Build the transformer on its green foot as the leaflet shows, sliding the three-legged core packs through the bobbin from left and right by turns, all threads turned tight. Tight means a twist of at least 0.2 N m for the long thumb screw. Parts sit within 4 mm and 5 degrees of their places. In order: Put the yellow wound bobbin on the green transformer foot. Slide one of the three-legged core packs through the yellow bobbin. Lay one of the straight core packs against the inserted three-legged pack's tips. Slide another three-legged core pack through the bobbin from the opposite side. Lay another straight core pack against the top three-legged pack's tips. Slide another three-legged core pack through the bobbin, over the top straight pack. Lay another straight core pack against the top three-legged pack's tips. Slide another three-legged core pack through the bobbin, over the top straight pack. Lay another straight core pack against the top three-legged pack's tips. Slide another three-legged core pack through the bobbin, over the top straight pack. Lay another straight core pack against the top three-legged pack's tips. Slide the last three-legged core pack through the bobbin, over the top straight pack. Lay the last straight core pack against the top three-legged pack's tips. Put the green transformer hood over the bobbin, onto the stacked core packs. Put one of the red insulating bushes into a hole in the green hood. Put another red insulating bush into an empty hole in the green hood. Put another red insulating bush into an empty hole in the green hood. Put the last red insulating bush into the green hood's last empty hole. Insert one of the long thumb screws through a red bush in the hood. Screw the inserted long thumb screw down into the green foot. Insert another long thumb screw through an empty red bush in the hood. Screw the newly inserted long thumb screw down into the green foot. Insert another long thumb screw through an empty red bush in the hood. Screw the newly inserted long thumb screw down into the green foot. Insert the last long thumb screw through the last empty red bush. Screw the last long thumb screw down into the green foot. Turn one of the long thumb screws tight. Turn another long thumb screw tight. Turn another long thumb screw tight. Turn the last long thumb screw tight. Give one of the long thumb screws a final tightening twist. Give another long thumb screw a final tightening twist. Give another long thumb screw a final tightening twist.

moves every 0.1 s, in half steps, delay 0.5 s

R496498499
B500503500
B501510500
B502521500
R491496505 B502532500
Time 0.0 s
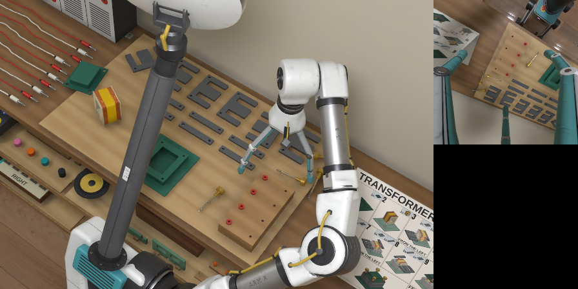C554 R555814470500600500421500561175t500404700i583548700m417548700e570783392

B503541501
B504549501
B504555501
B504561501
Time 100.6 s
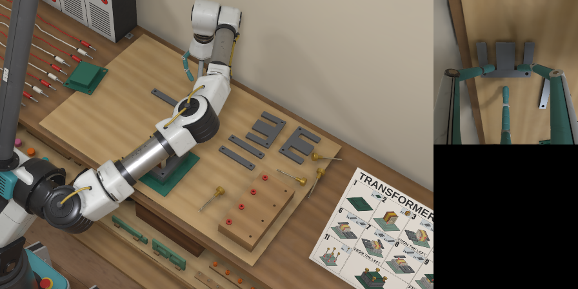C554 R511880587500600500409500460056t500466700i530517699m470517699e504813497

Rt500506500i496498501m504498501
Rt500511500i491495501m509495501
Rt500512500i490495501m510494501
Rt500499500i489494500m511494500
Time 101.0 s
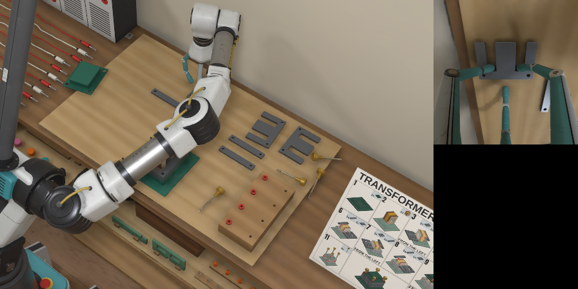C554 R510882587500600501409501460056t500466700i530517699m470517699e504813497

Ri500500499m511493500
Rt500513496i486492496m510494496
Rt500537487i462478484m530483485
Rt500552477i441466466m550471466
Rt500554474i436461459m555467460
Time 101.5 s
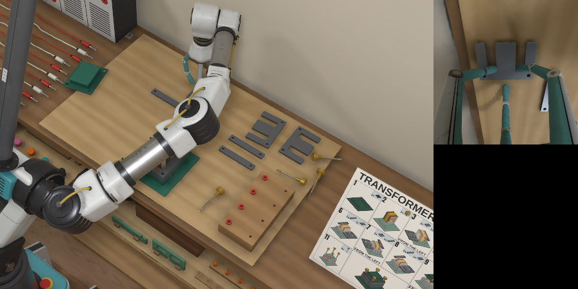C554 R510881587500600500409500460042t500473700i526515700m478513700e504814497

Ri438461460
Rt500552475i439460461m553468462
hold
hold
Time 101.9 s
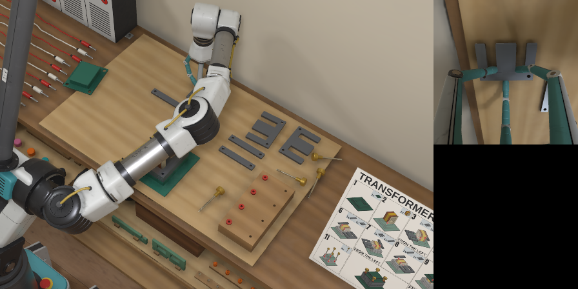C554 R511882587500600500409500460033t500476698i524515698m487509697e504814497

R492492496
R491476491
R486442484
R484404478
R487376481i439460460m552470463
R491366484500496500500
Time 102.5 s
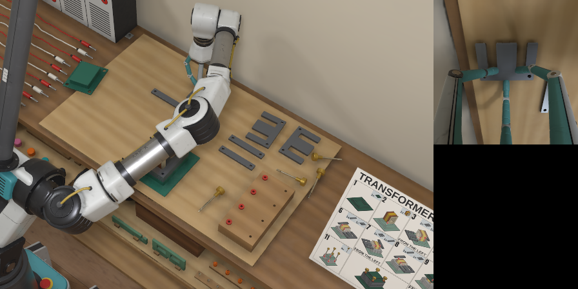C554 R511882587500600500409500460031t500476698i523515698m488508697e504814498

R492376477499480498500
R494396462497464499500e486462484
R494432443499446498500m551470465e508476461
R496464432497434499500e522490446
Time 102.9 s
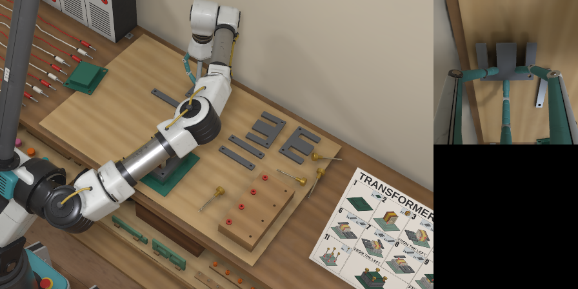C554 R509872584500600500409500460031t500476698i524515698m489508697e503808494

R496486425499426498500e533500434
R495494422499422496500e534506432
R496496423499422496500e532508430
R495496422497422497500
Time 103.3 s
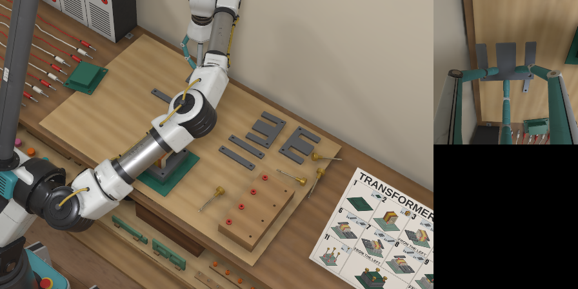C554 R508853580500600500415500448031t500476698i524514698m489508696e501800491

R494496424497424499500
R494494424499424498500
R493496422499424498500
R495494422499424498500
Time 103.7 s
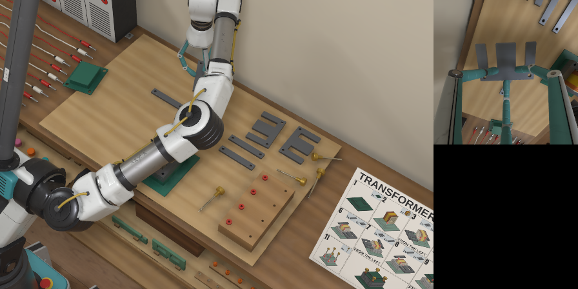C554 R508850567501600501445501416031t500476698i524514698m489508696e507800478

R495496422499424498500e521524432
R496494423499422498500i438460459m550470466e518524429
R494496424501422497500e516526429
R494494424501422497500e515528430
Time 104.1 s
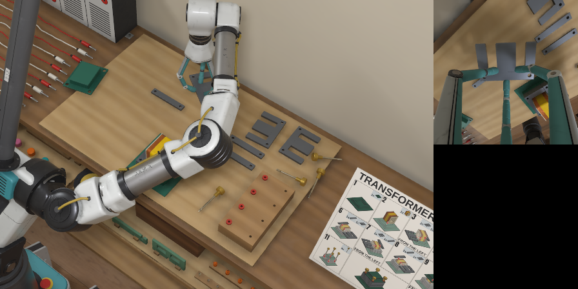C554 R508850554502600501489501401031t500476698i524514698m489508696e512803465

R496496423501424497500e513532432
R495494422500424500500e511534433
R496496423500424500500t501553474m550471467e509536434
R496496423500424500500e508538434
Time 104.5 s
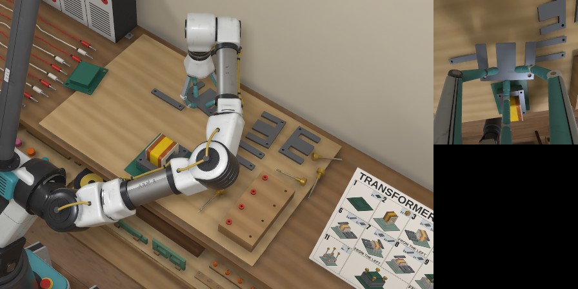C554 R508850540503600502535501406031t500476698i524514698m489508696e515806453

R496494423502422499500e504538431
R495494422502422499500e501536432
R496494423502422499500
R496494423502424499500t501553474i438459458m549471468
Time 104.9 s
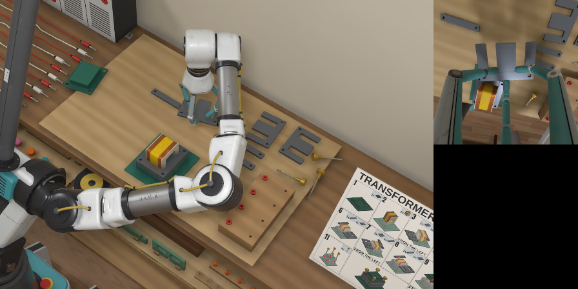C554 R507851527502600504573501432031t500476698i524514698m489508696e517812441

R496496423502424499500
R496498425500424500500e491534435
R496512430500428500500e489536436
R494528439500438500500e487538437
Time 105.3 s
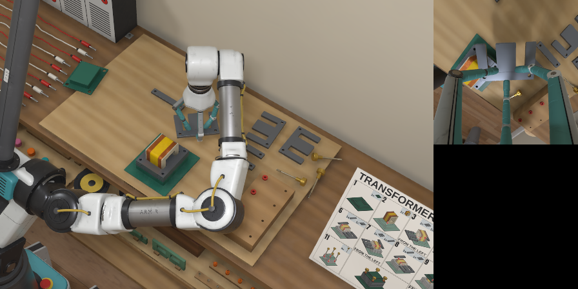C554 R507851514500600505596502472031t500476698i524515698m489508696e517817429

R493558460500458500500t501553474m548472469
R492578484
R486572503501492502500
R482548510501498502500
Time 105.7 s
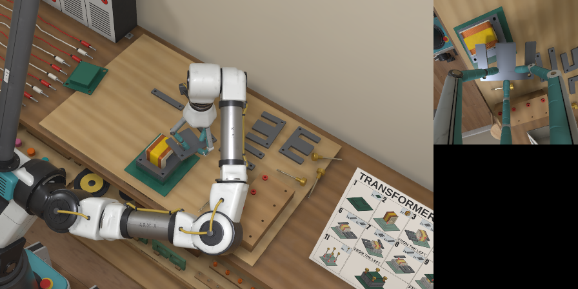C554 R507851501498600506598501517031t500476698i524514698m489508696e516823418

R484520509
Rt501553474m547472470
R494498502
hold
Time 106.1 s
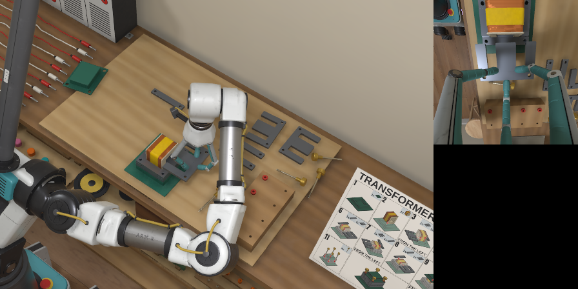C554 R506862494497600505592501540031t500476698i524514698m489509696e514830411

hold
hold
R496498501501502502500
R494502502501504502500t501553474i437460457m546472471
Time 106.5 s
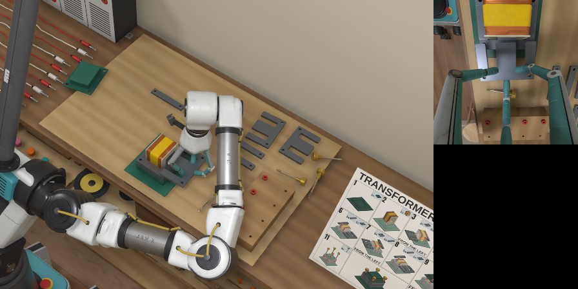C554 R504867496496600505591501541031t500476698i524514698m489509696e514831411

R494504502501506502500
R494504500501506502500
R492502503
R489502504
R487498506t501553474i438459457m546473472
R487496506
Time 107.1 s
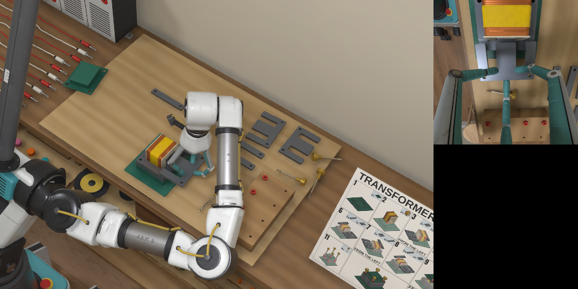C554 R504868496495600505592502539031t500476698i524515698m489508696e514831411

R487496506
R489496506
hold
Rt501553474m545474473
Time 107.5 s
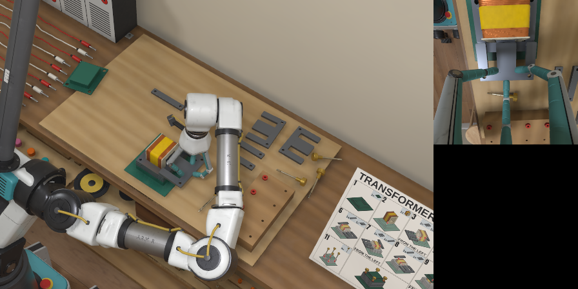C554 R503869496495600505593503537031t500476698i524515698m489508696e515832411

hold
hold
R491494503500502500500
R484494508
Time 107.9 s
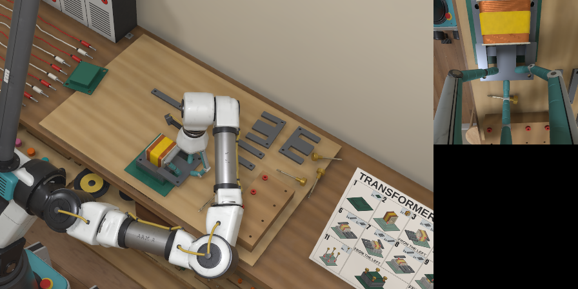C554 R501870497495600505593503537031t500476698i524515698m489508696e515831412

R474494517
R465494522498500501500
R467496522t501553474i438458456m544474474
R474498517497500499500t501541483i450466472m535480483e503486516
R486498509t500515496i482487494m512493496
Rt500499500i501500500m501500500
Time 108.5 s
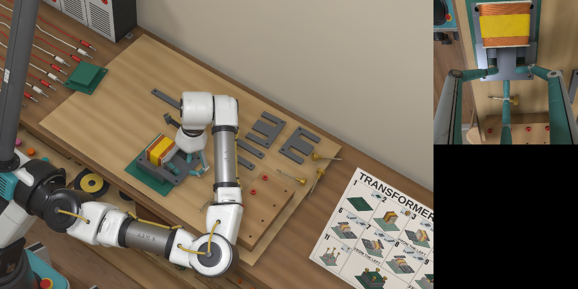C554 R500870498495600505593503536031t500476698i524515698m489508696e515830414

Rt500498500i501500500m500500499
R498496501t500498500i501500500m499500500
Rt500499500i501500500m499500500
Rt500497500i502501500m498501500
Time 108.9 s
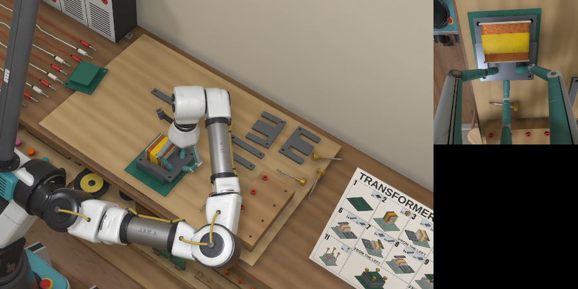C554 R495870502496600503593503536032t500476698i524515698m488509697e516827418

Ri502502499
hold
Ri501500501m492504501
R497496499t500499501i500499501m489505501
R497484499t500498501i499498501m490504501
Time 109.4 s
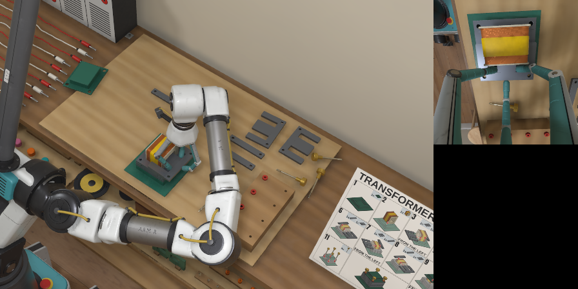C554 R495870502496600504593503536039t500472698i527517699m485510698e516827418

R497472499t500496501i501500500m492503501
R503472495499498498500t500491501i506503501m491505501
R513482489496496495500t500488501i510505501m489506501
R539492472494496494500t500491500
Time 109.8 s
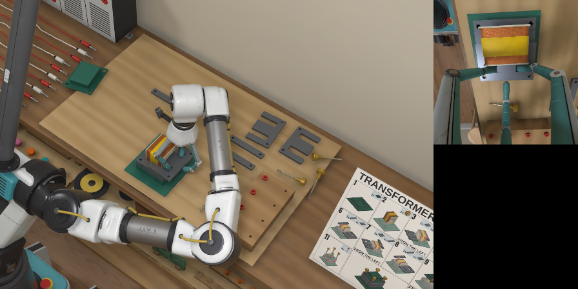C554 R495870502496600504593503536047t500470698i529518699m478514698e516827418

R558500460494494494500
R549512465496496495500
R527522478
R506520494
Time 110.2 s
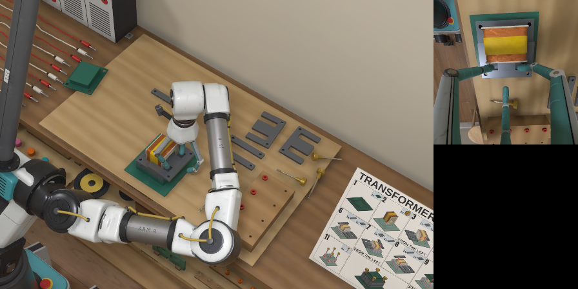C554 R496866501497600503593502537066t500460700i534520700m466520699e516826418

hold
hold
hold
R487498506
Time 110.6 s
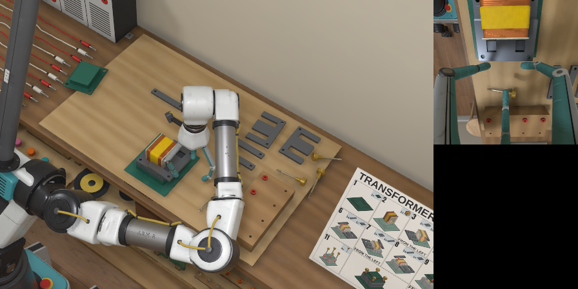C554 R505868495499600500592501539075t500456699i538522700m462522700e515830414

R479498513499502498500
R469498521499500498500
R467498522e504486518
R472498518500498500500e501486516
R481498513i501500499
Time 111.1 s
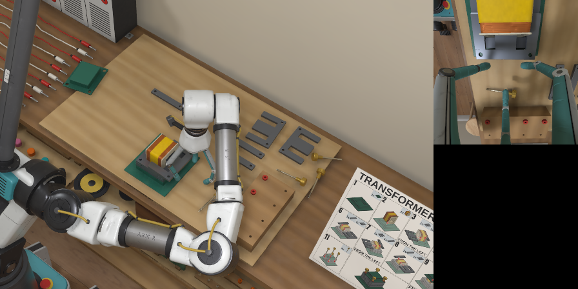C554 R505870495500600500592500539075t500456699i538522700m462522700e515830414

R487498506
hold
Rt500499500i502500500
hold
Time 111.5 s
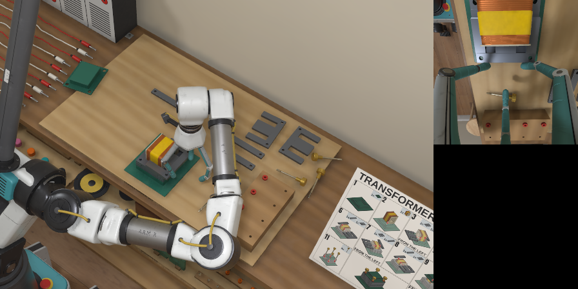C554 R501870499500600500592500539075t500456699i538522700m462522700e516827417

hold
R503488497t500493500i507503500m495503500
R511480494t500486500i513507500m490506500
R529470505502506499500t500483500i519510500m487508500
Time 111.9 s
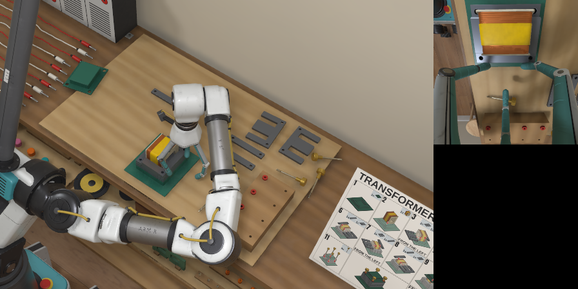C554 R499870500500600500592500540075t500456699i538522699m462522700e516827418

R547468522504514499500t500485500i514508500m485509500
R571480544508526497500t500486500i512507500m485509500
R589494557511532496500t500485500i511507500m485509500
R601506563513538496500t500487500i511507500m488507499e505496522
R606510566513538496500i507504500e506494525
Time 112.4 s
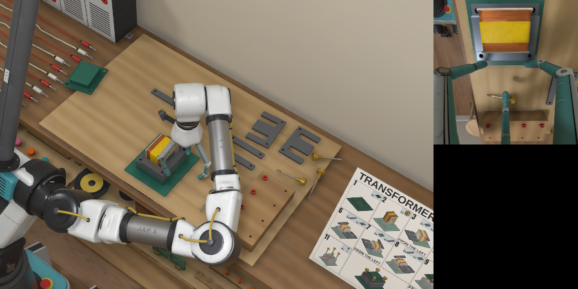C554 R501867499500600500592500539101t500442699i551529699m453527700e516826418

R607510568513538494500e507490534
R605510568512538492500
R597514564512536492500
R584518556512532492500
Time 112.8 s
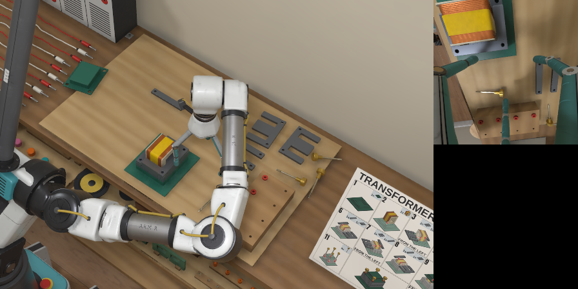C554 R516866509501600505597497523141t500423700i567539699m434539700e517825422

R557522538508522493500
R530524520
R509516508
hold
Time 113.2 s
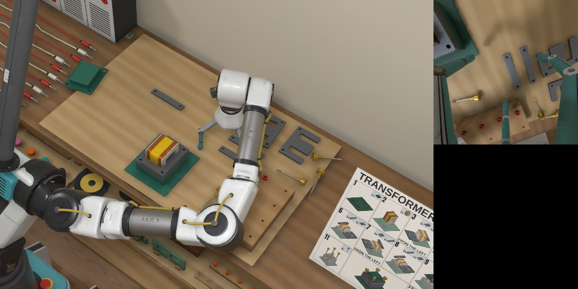C554 R535868521506599511600494500147t500420700i569540699m431540699e518823429

hold
hold
hold
R497504499502502499500
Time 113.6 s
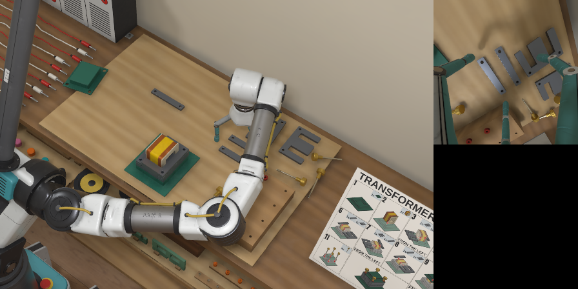C554 R543872526510599513599492490147t500420700i569540699m431540699e519824431

R497512497
R497524497
R497530497
R496528499
R496522499
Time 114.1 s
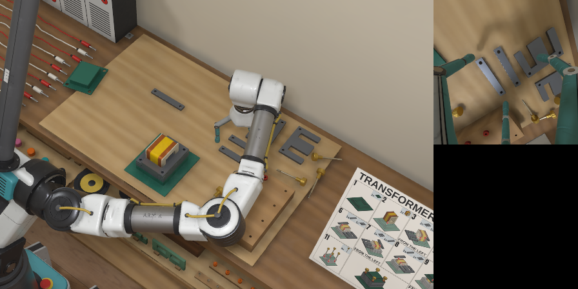C554 R543873526510599514599491489147t500420700i569540699m431540699e519825431

R498512501
R497504499
hold
Rt500503500i497499500m504498501
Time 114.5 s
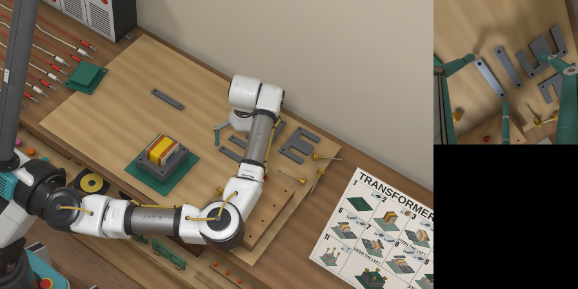C554 R543878526510598514599491489147t500420700i569540699m431540699e520827430

Rt500508500i493496500m508495501
Rt500512500i489494500m511493500
R498498501t500506500i497498500m504497500
Rt500502501i497498501m504496501
Rt500504501i496498501m507493502
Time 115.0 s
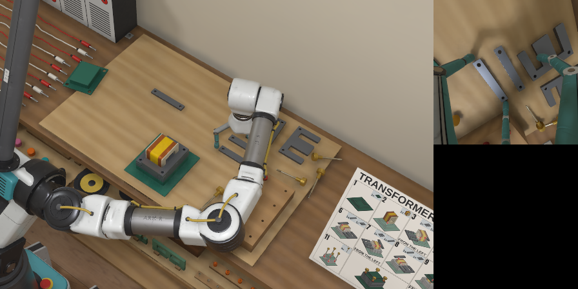C554 R543880526511598514599491489147t500420700i569540699m431540699e520827429

Rt500508501i492495501m511491502
Rm510492501
Rm509491501
hold
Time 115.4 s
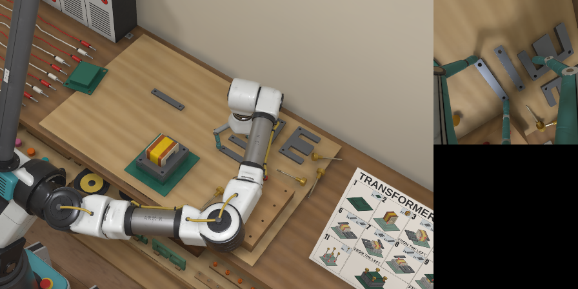C554 R543880526510598514599491489134t500427699i561536700m436539699e520827429

hold
R497484499
R497466499e499484504
R496432501
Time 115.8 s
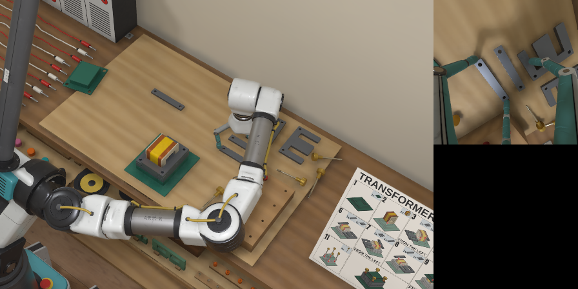C554 R543880526510598514599491489126t500427700i554531701m437539699e520827429

R494402500m507489501
R487380500500496500500
R478374499500490500500
R447394499500472500500
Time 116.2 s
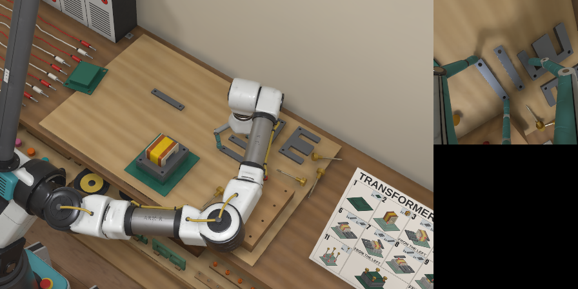C554 R543878526510598514599491489126t500427700i554531701m437539699e519827429

R415422499499454498500
R387454498499438498500e496490493
R373478498500428500500e498500488
R367492498500424500500e499502490
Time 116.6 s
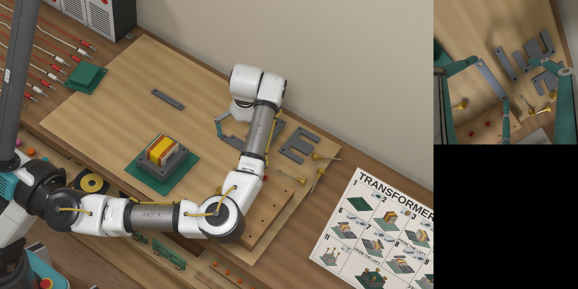C554 R542860526510598515599491491126t500427700i554531701m437539699e518820433

R367496500501424502500
R367498500501424502500
R367496500501426502500
R367498500501426502500
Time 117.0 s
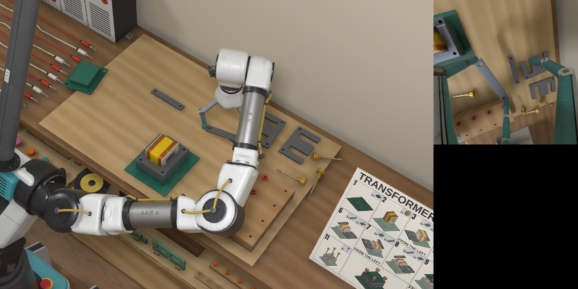C554 R525850526506598518597490523126t500427700i554531701m437538699e517817432

R367496500501426502500e502492525
R367498500501424502500e502490531
R369500499501424502500e501488540
R376510501501428502500e503494546
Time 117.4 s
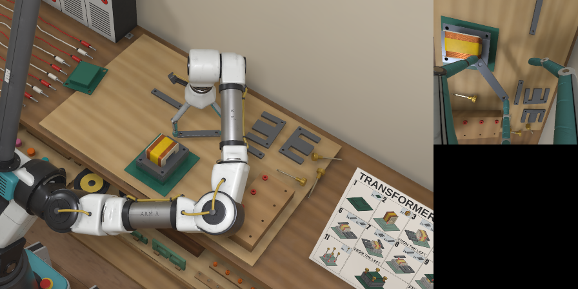C554 R502851526497598519576490564126t500427700i554531701m437538699e518817433

R391528503500438500500e504502545
R426556499500458500500e510522524
R463578496501478502500e511538501
R495576491499492503500e513542481
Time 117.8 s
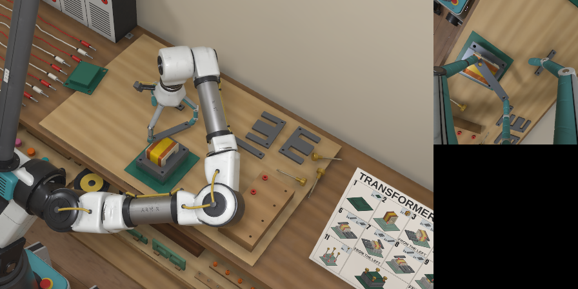C554 R478850526489598516541489591126t500427700i554531701m437538699e518814439

R507552489e506534475
R508526491
hold
hold
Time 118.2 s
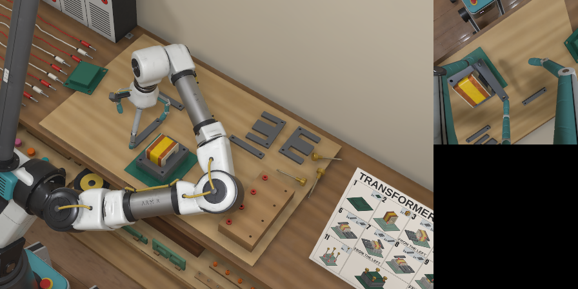C554 R464859526485598512513490599126t500427700i554531701m437538699e519816445

hold
hold
R501496497
R504498494500500500500
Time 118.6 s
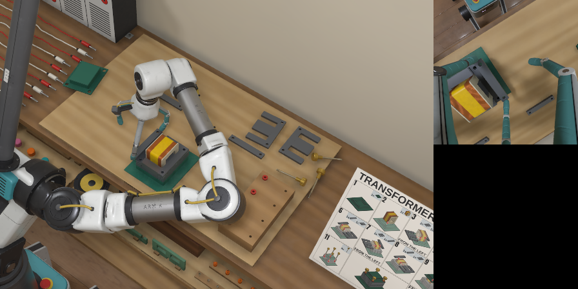C554 R465867524484598512512490599126t500427700i554531701m437538699e520820442

R509498491
R513500487501500502500
R509500491
R506502494t500506500m505492501
Rt500502500m502497500
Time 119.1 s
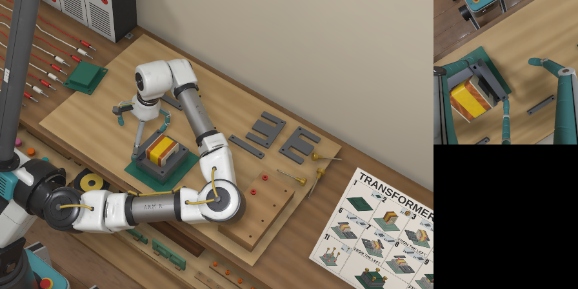C554 R466867524484598512512490599126t500427700i554531701m437538699e520820441

Rt500499500i501500500m499500500
Ri501501500m499501500
Rt500498500i502501500m499501500
Rt500498500i503502500m498501500
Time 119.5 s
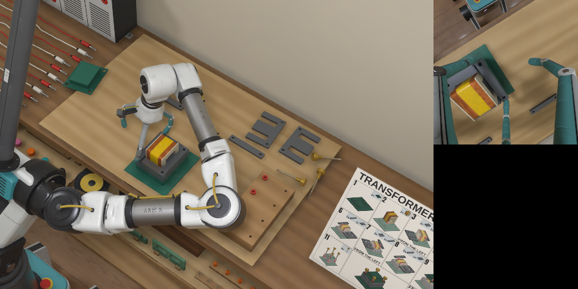C554 R468867522482598512512490599127t500427699i554531701m436538699e520822438

R497498499t500495500i507504500m496502500
Rt500494500i513508499m495502500
Rt500497500m497500500
Ri507504499m499499500
hold
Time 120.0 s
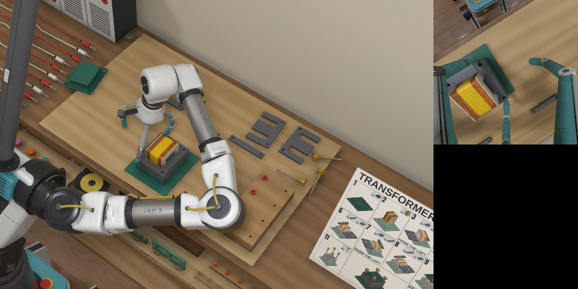C554 R468867522483598512512490599132t500424699i556532701m434540699e520822438

hold
R494482502t500506500i496497500m506497500
R493466504500502500500t500511500i491495500m510494500
R504446505499514498500t500512500i490495500m511493500
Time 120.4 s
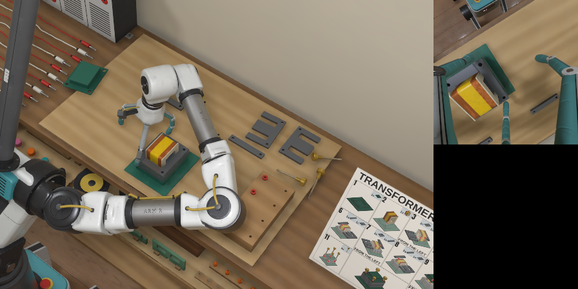C554 R468867522483598512512490599148t500420699i569540700m430541699e520822438

R521434506499530498500t500512500i490495500m511493500e492474494
R542432505499552498500t500512500i490494500m511493500
R556438504497568499500t500512500i490494500m511494500
R565452506497576497500t500512500i490494500m511494500
R568462509495578497500t500512500i490494500m511494500e493484485
